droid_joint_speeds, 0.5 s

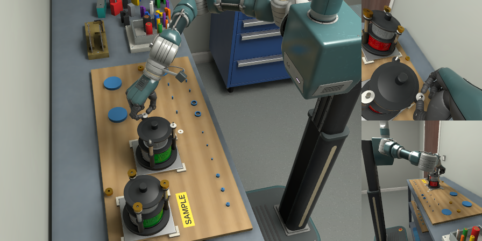R joints 70 49 -80 111 55 -58 38, 546 -77 164, 1 2 -100, 87 49 2, 6, tips 18 31 107, 18 61 108, 6 44 68, -10 41 60, -21 40 55. Torso joints 797. Base. Camera 627 813 1088, -15 -67 -73, -97 22 0

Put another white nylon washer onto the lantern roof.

[-0.03, -0.01, -0.01, -0.01, -0.04, 0.03, 0.01, 1.00, 0.000, 0.000, 0.000, 0.000, 0.000, 0.000, 0.000, 0.000, 0.000, 0.000, 0.000, 0.000, 0.000, 0.000, 0.000, 0.000, 0.000, 0.000, 0.000]
